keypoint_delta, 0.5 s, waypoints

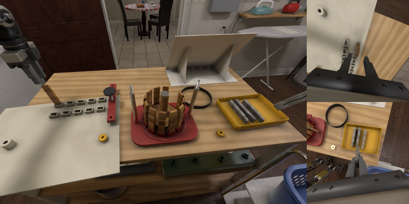R 478 238 290, -20 93 32, 85 0 52, 9. L -455 289 436, -1 100 0, -19 0 98, 36. Base. Head 5 44. Camera 463, 0 70 72, 100 0 0

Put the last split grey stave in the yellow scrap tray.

R520575533515460584505460564 L500501500499500499500500499 B500500500 E501500
